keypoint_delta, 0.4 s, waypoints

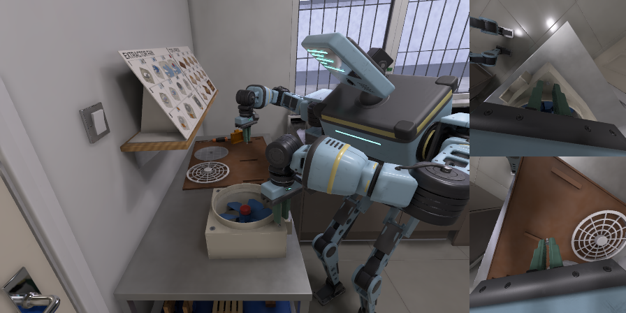R 36 440 1122, 0 100 1, -73 0 -68, 8. L 108 459 545, 0 100 0, -84 0 -55, 20. Base. Camera 606, -3 43 90, 100 6 0

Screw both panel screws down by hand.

R513503377487500499515500499 L500500499500500500500500500 B500500500
